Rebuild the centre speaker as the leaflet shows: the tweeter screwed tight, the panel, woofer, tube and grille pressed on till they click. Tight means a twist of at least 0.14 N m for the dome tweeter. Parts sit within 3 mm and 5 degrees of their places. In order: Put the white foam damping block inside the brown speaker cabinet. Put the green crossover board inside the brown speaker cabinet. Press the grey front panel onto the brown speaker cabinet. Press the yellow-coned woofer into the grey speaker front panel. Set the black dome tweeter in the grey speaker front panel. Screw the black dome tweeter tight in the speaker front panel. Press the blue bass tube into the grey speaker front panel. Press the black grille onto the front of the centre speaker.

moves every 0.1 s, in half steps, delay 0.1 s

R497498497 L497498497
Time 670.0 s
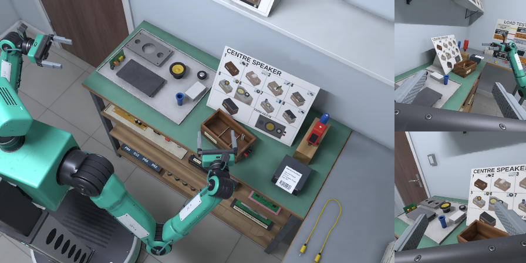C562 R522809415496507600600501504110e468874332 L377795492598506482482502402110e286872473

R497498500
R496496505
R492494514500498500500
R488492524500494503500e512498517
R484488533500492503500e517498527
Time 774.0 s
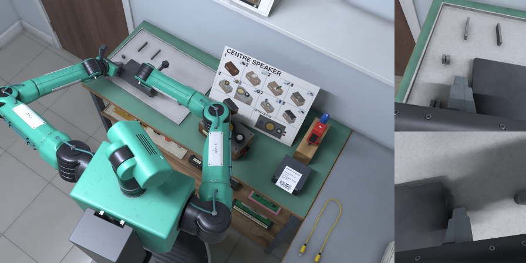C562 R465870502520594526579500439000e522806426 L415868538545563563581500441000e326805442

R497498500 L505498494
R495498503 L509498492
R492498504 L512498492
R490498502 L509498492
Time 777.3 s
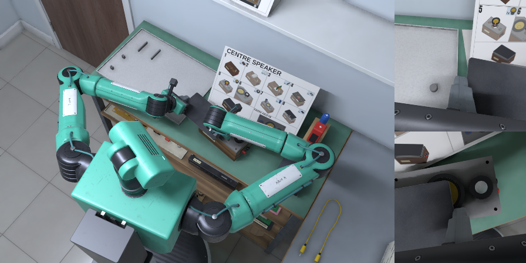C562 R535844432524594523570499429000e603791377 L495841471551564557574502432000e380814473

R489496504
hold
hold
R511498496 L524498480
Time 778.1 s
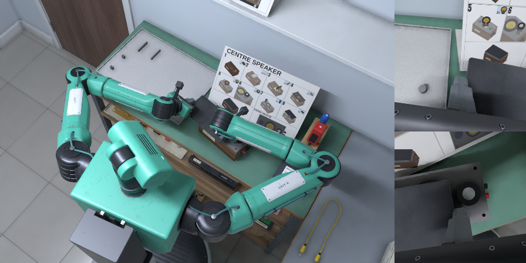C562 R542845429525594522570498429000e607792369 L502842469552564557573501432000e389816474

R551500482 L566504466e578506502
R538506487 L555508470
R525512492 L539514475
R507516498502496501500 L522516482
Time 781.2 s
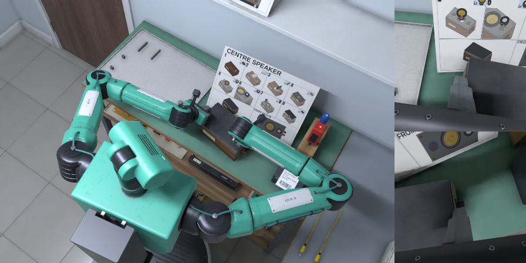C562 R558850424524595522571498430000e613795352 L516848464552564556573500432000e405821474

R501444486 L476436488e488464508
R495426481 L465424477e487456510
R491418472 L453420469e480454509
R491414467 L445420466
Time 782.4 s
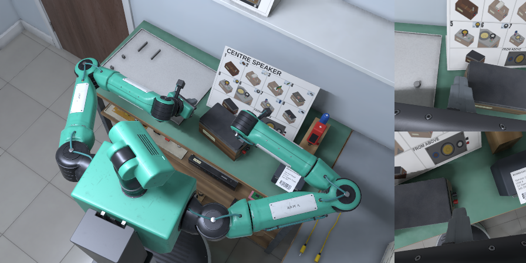C562 R557825416523595523571499430000e614784345 L502823456553564556573500431000e398806477

R493500499
L496500499
hold
hold
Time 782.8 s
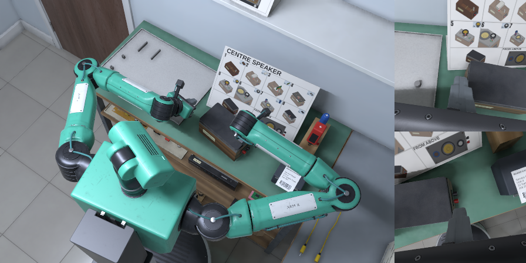C562 R556825416523595523571499430000e614784346 L502823456553564556573500431000e398806477

R498498499500500500540 L497498497500500500540
R498498499500500500540 L497498497500500500540
R497498497500500500540 L498498499500500500540
R496498499500500500540 L498498499500500500540
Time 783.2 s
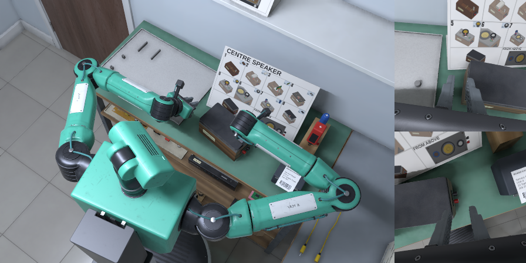C562 R556825416523595523571499430040e614784346 L502823456553564556573500431030e398806477

R497498500501500498532 L498498499501500498540
R498498499
hold
hold
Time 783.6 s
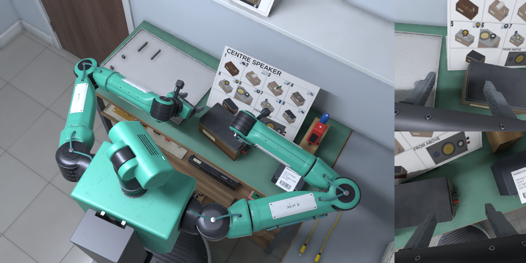C562 R556825416524594523572499430080e614784346 L502823456553564556573500431080e398807477

hold
hold
hold
R499498502 L497500500
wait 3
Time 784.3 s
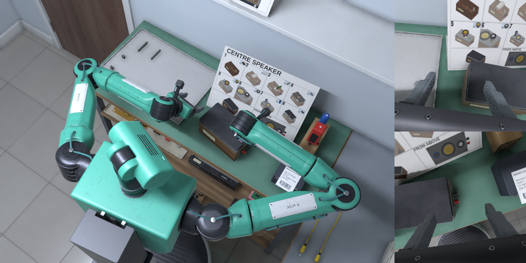C562 R556825417524594523571499430080e614784346 L502823456553564556573500431080e398807477

hold
hold
hold
hold
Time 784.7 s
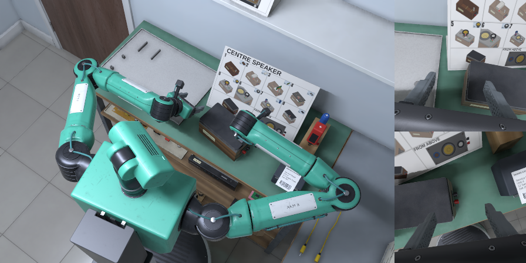C562 R556825417524594523571499430080e614784346 L502823456553564556573500431080e398807477

hold
hold
hold
hold
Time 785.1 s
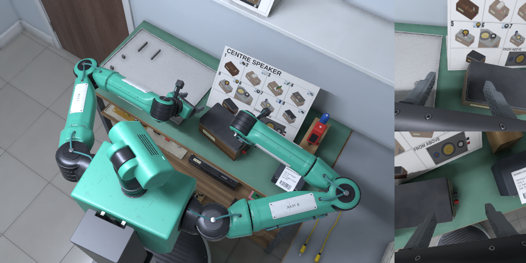C562 R556825417524594523571499430080e614784346 L502823456553564556573500431080e398807477

done
